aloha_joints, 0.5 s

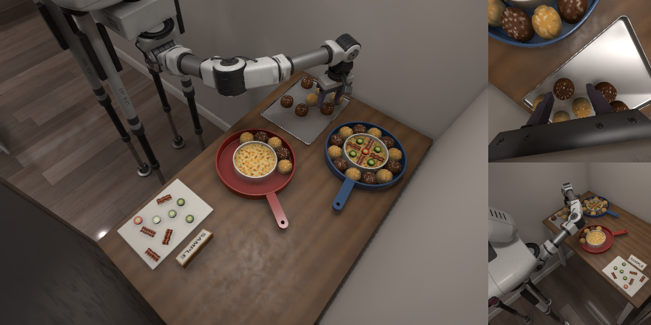R joints 7 106 -95 74 -73 89 92, 767 308 73, 0 0 -100, -44 -90 0, 62. Torso joints 574. Camera 1032 -456 830, -36 40 -84, 75 66 0
[0.124, 1.849, -1.665, 1.292, -1.282, 1.557, 1.609, 0.56, 0.574]

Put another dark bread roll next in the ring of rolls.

[0.077, 1.844, -1.677, 1.264, -1.290, 1.547, 1.657, 0.56, 0.574]
